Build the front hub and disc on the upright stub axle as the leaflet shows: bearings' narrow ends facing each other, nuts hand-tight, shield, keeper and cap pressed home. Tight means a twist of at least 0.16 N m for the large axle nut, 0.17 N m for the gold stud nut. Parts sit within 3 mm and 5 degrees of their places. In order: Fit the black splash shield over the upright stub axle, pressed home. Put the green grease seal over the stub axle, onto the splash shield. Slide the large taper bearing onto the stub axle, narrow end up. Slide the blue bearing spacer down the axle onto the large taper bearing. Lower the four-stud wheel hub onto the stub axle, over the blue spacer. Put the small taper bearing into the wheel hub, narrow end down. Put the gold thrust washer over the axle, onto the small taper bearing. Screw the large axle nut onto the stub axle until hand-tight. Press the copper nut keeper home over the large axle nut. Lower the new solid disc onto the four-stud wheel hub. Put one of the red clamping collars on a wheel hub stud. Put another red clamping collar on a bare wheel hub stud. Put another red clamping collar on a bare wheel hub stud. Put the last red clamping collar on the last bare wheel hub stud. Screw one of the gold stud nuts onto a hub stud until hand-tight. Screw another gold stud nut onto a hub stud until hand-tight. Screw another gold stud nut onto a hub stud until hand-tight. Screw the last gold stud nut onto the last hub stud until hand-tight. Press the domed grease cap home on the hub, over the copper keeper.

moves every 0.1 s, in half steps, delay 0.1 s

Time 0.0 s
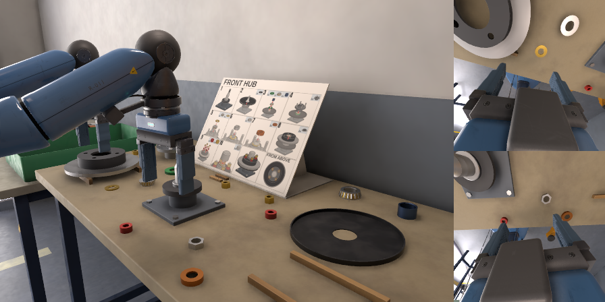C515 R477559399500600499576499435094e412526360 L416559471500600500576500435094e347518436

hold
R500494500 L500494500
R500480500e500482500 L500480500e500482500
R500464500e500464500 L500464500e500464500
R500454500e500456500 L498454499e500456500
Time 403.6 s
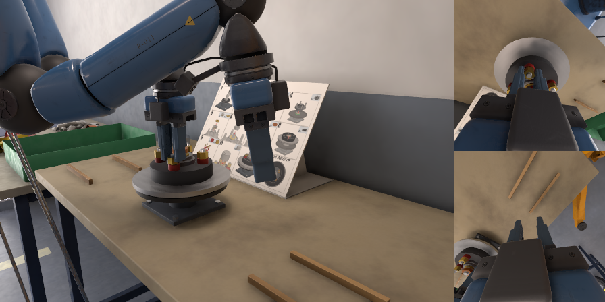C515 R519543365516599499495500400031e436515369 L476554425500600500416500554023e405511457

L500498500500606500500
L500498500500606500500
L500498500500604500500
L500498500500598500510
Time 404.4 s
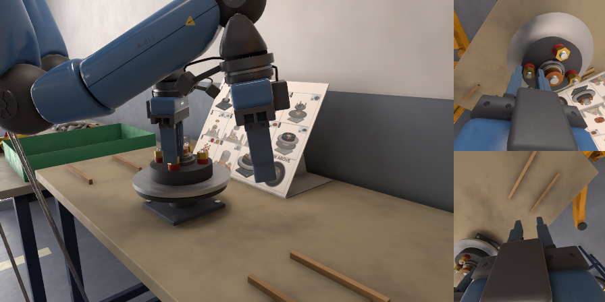C515 R519543365516599499495500400031e436515369 L477554424500600500519500598031e405511457

hold
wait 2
L498500500500456500500
L498500500500410500500
L500500500500396500500
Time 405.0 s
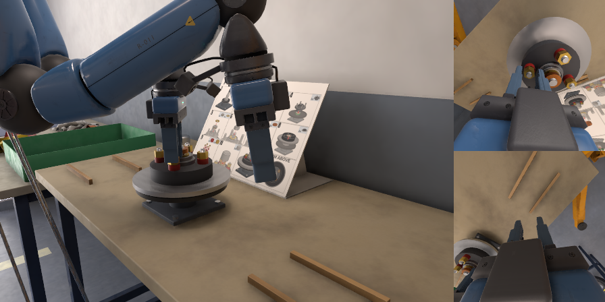C515 R519543365516599499495500400031e436515369 L476554424500600500485500599031e405511457

L500500500500396500500
L500500500500394500500
L500500500500394500500
L500500500500396500500
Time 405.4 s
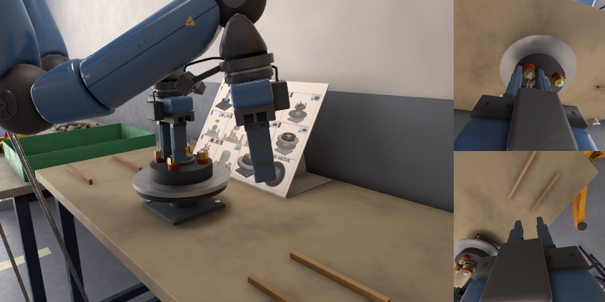C515 R519543365516599499495500400031e436515369 L477554424500600500418500558031e405511457

L500498500500396500500
L500498500500394500500
L500500500500394500500
L498500500500396500500
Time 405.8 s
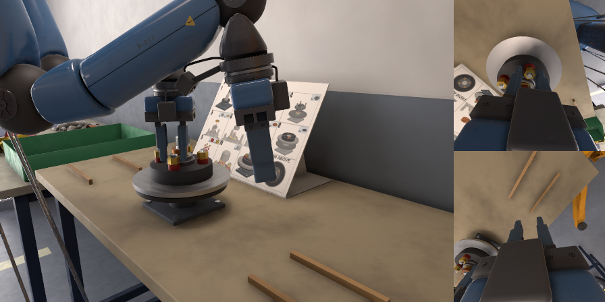C515 R519543365516599499495500400031e436515369 L477554424500600500400500491031e405511457

L498500500500396500500
L500500500500394500500
L500500500498394500500
L500498500498394500500
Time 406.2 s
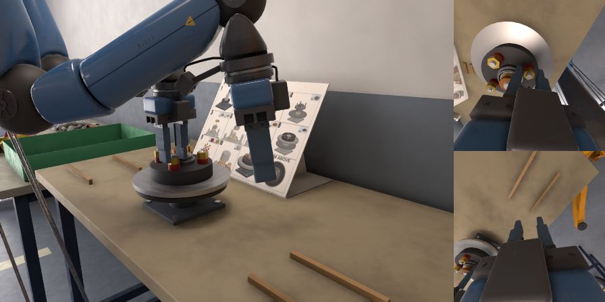C515 R519543365516599499495500400031e436515369 L476554424500600500437500422031e405511457

L500498500500396500500
L500500500500396500500
L500500500500394500500
L500500500500394500500
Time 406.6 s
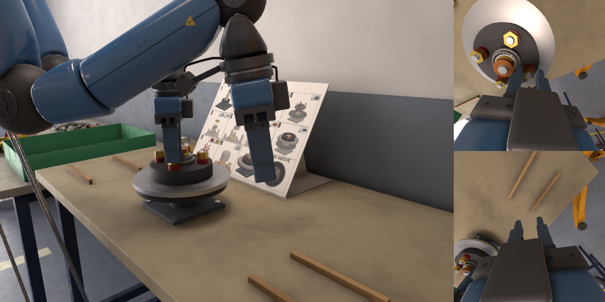C515 R519543365516599499495500400031e436515369 L477554424500600500523500403031e405511457

L500498500498396500500
L498500500498396500500
L498500500500394500500
L500500500500394500500
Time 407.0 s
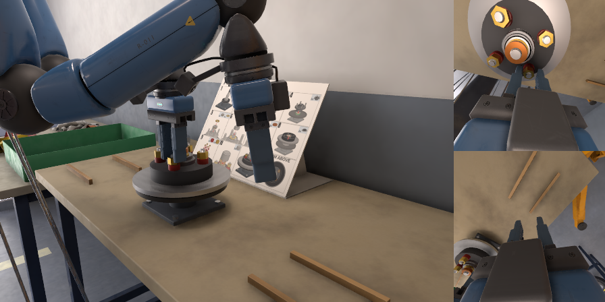C515 R519543365516599499495500400031e436515369 L476554424500600500586500449031e405511457

L500498500500396500500
L500500500500396500500
L500500500500402500500
L500500500500438500500
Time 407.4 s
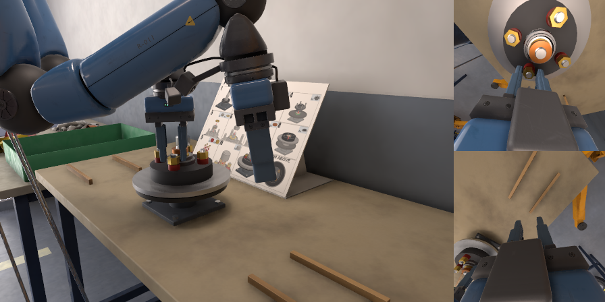C515 R519543365516599499495500400031e436515369 L476554424500600500599500516031e405511457

hold
hold
L500498500500500500469
hold
hold
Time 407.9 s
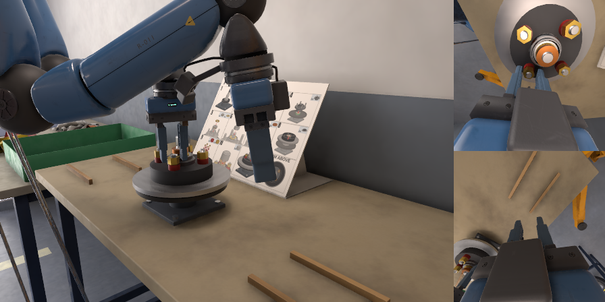C515 R519543365516599499495500400031e436515369 L477554424500600500594500533031e405511457

hold
hold
hold
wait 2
L500500500500544498500
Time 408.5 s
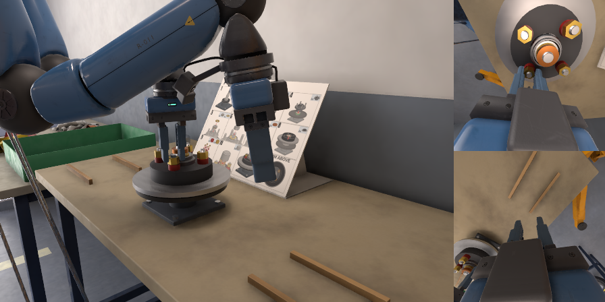C515 R519543365516599499495500400031e436515369 L476554424500600500594500533023e405511457

L500500500500586500500
L500500502500600500500
L500500502500602500500
L502500500500602500500
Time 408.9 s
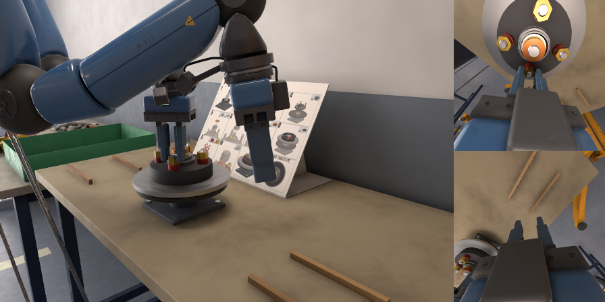C515 R519543365516599499495500400031e436515369 L476554424500600500596500473023e405511457

L502500500500600500500
L502500500500600500500
L502500500500602500500
L502498500500602500500
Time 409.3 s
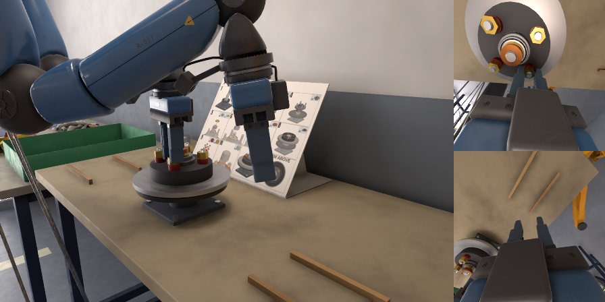C515 R519542365516599499495500400031e436515369 L476554424500600500550500413023e405511457

L502498500500602500500
L502498500500602500500
L502498500500600500500
L502498500500600500500
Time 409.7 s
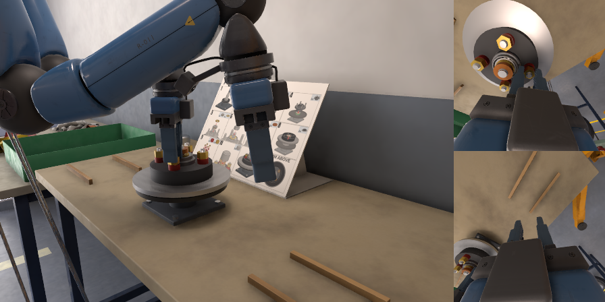C515 R519543365516599499495500400031e436515369 L476554425500600500474500403023e405511457

L502498500500602500500
L502498500500602500500
L502498498500602500500
L502498498500602500500
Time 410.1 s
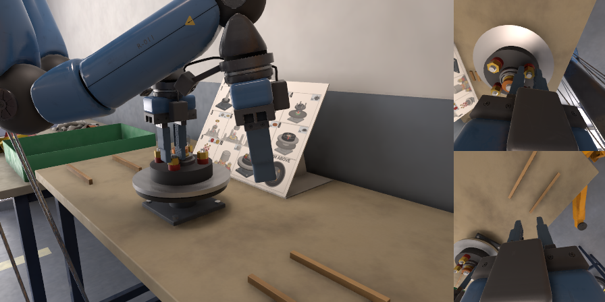C515 R519543365516599499495500400031e436515369 L476554425500600500414500449023e405511457

L502498498500602500500
L500498498500600500500
L500498498500600500500
L500498498500602500500
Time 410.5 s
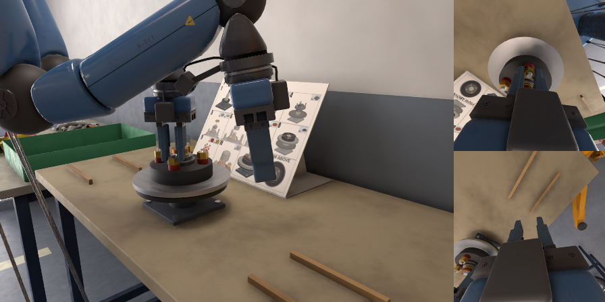C515 R519543365516599499495500400031e436515369 L476554425500600500405500533023e405511457

L500498498500602500500
L500498500500602500500
L500498500500602500500
L500498500500600500500
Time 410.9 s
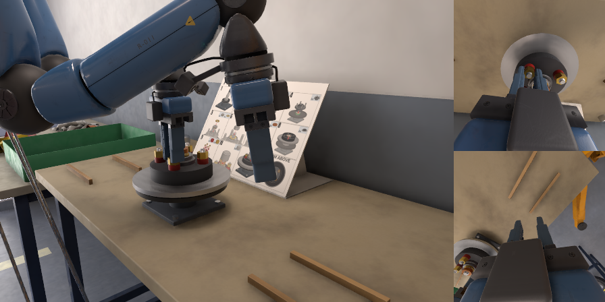C515 R519543365516599499495500400031e436515369 L476554425500600500456500590023e405511457

L500498500500596500500
L500498500500574500500
L498498500500546500500
L498498500500532500500
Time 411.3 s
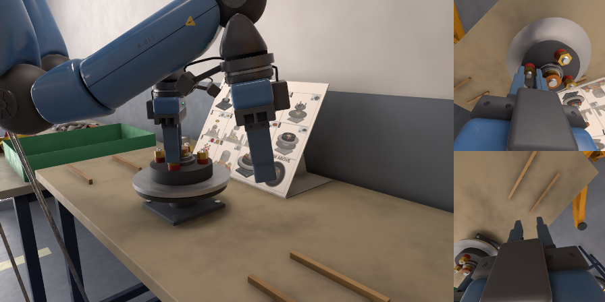C515 R519543365516599499495500400031e436515369 L477554424500600500509500600022e405511457

L498498500500528500500
L500498500500516500500
hold
hold
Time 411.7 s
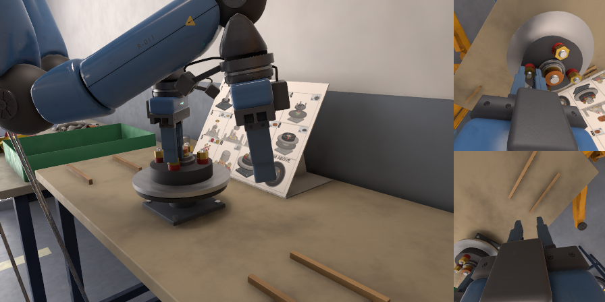C515 R519543365516599499495500400031e436515369 L476554424500600500522500597020e405511457

hold
hold
L500498500500500500510
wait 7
L498500500500454500500
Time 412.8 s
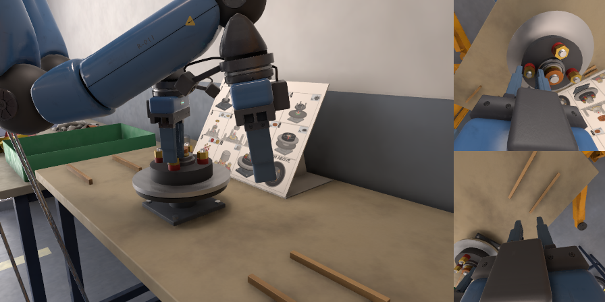C515 R519543365516599499495500400031e436515369 L477554424500600500522500597030e405511457

L498500500500406500500
L500500500500392500500
L500500500500390500500
L500500500500390500500
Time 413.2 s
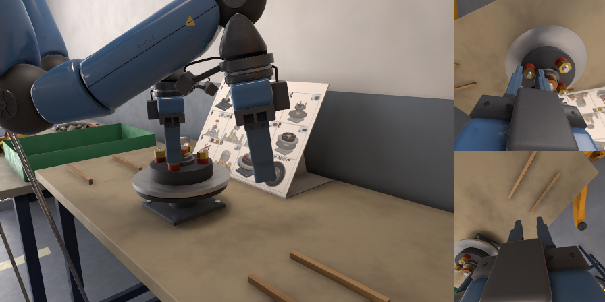C515 R519543365516599499495500400031e436515369 L476554424500600500468500595030e405511457

L500500500500390500500
L500500500500390500500
L500498500500390500500
L500498500500392500500
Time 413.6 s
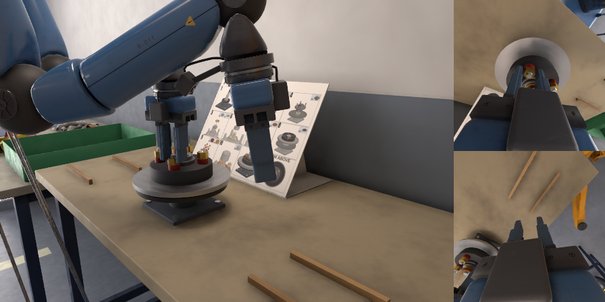C515 R519543365516599499495500400031e436515369 L477554424500600500404500529030e405511457

L500498500500398500500
L500500500500436500500
hold
hold
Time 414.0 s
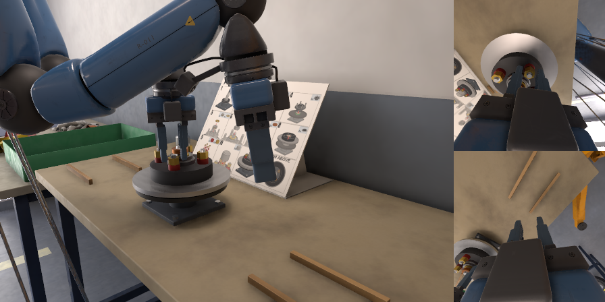C515 R519543365516599499495500400031e436515369 L477554424500600500404500471030e405511457

L498500500500500500470
hold
hold
L500498500
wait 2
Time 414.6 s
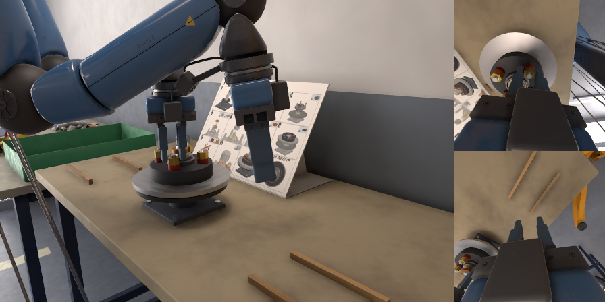C515 R519543365516599499495500400031e436515369 L476554424500600500405500470021e405511457

hold
hold
L500498500500520500500
L500498500500538500500
L500500500500530500500
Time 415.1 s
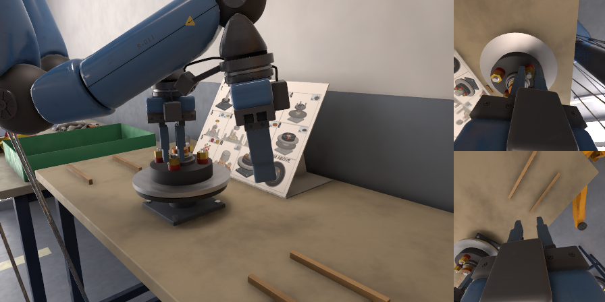C515 R519543365516599499495500400031e436515369 L476554424500600500403500475020e405511457

hold
hold
hold
hold
hold
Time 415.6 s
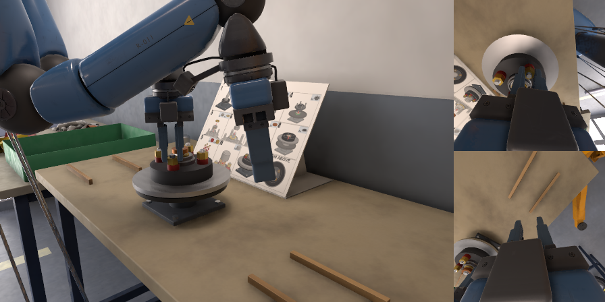C515 R519542365516599499495500400031e436515369 L476554424500600500401500487020e405511457

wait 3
L508498501500494498500
L514498499500484498500
L518498499500478498500
L518498499500480498500
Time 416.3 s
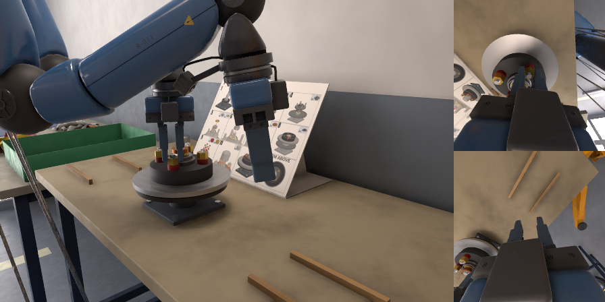C515 R518542365516599499495500400031e436515369 L476554424500600500402500482020e406511457

L514498499500488498500
hold
hold
L502500500500500500500
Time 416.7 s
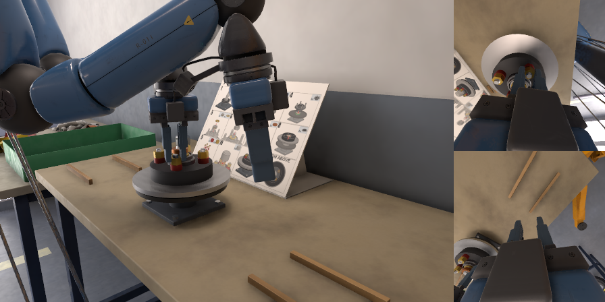C515 R518542365516599499495500400031e436515369 L478554424499600500404499472020e407510457

hold
hold
hold
L500500500
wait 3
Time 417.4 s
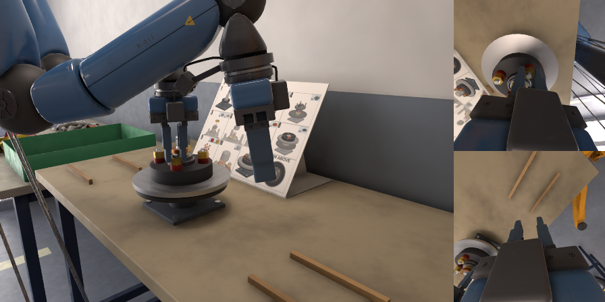C515 R519543365516599499495500400031e436515369 L478554424499600500404500471020e406511457

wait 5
L500500500500500500510
hold
hold
hold
hold
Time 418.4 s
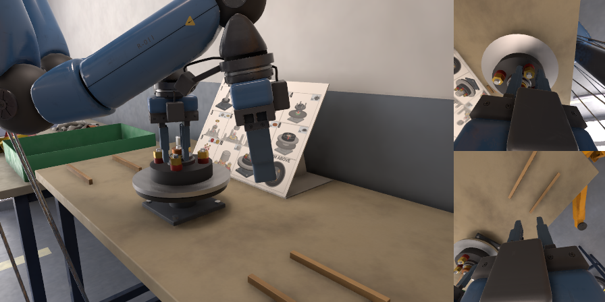C515 R519543365516599499495500400031e436515369 L478554424499600500404500471030e406511457

hold
L504468506500498498540
L509440519498494498540
L514452553498482498531
L516480587496470500500
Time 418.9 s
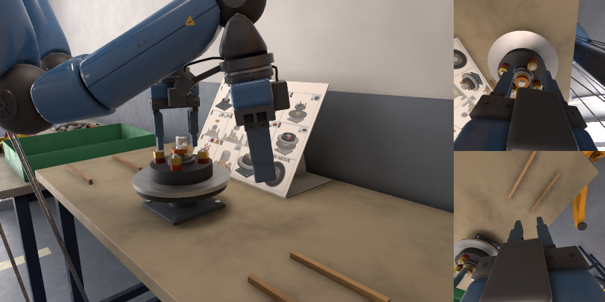C515 R519543365516599499495500400031e436515369 L479546427501600499405501468066e407510457

L515494603496466500500
L513498605496468498500
L503500604498468498500
L489504603498470498500
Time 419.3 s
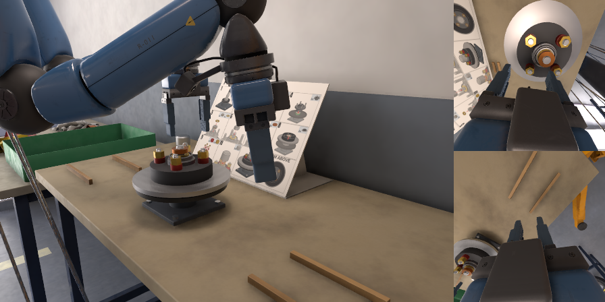C515 R519543365516599499495500400031e436515369 L482545450502600496416500445075e406511464

L471506598498472498500
L459510595498472498500
L459514595500470498500
L465518596500470498500
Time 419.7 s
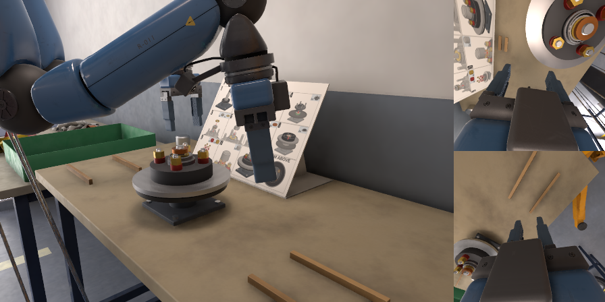C515 R519543365516599499495500400031e436515369 L475547474505600495433500426075e396515472

L475522599498468498500
L485524601498468498500
L489524603500468498500
L489522603500468496500
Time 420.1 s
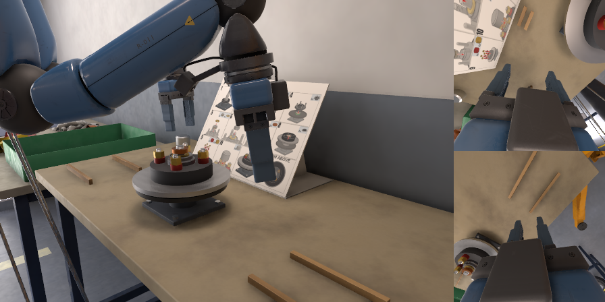C515 R519543365516599499495500400031e436515369 L470552497508600495453499412075e392515476

L489522603500468496500
L489524603500468496500
L489524603500468496500
L489522603500466496500
